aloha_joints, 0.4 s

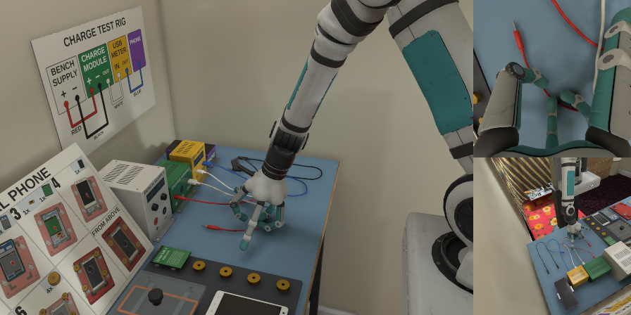R joints 36 31 122 50 23 76, 515 -226 12, 31 13 -94, -87 -36 -34, 29, tips 0 -22 133, 111 -36 131, 13 18 133, -13 18 134, -110 -36 132. Torso joints 647. Base. Camera 272 520 647, 30 -81 -50, -94 -33 -4
[0.634, 0.537, 2.126, 0.867, 0.406, 1.323, 0.18, 0.000, -0.022, 0.133, 0.111, -0.036, 0.131, 0.013, 0.018, 0.133, -0.013, 0.018, 0.134, -0.110, -0.036, 0.132, 0.647, 0.000, 0.000, 0.000]

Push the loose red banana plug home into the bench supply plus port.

[0.627, 0.515, 2.124, 0.829, 0.420, 1.372, 0.19, 0.000, -0.023, 0.132, 0.113, -0.037, 0.129, 0.013, 0.018, 0.132, -0.013, 0.019, 0.132, -0.113, -0.037, 0.128, 0.647, 0.000, 0.000, 0.000]
